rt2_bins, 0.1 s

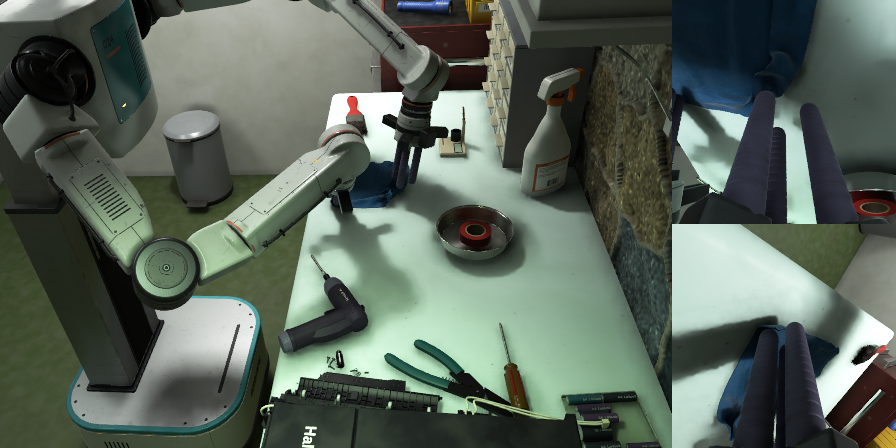R 530 -5 21, -17 57 -80, -95 12 29, 10. L 679 17 48, -17 -11 -98, 94 27 -20, 28. Camera 690 -1130 808, -12 79 -61, 99 9 -7

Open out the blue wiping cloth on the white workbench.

0 128 128 128 128 128 128 234 130 137 135 131 122 117 193
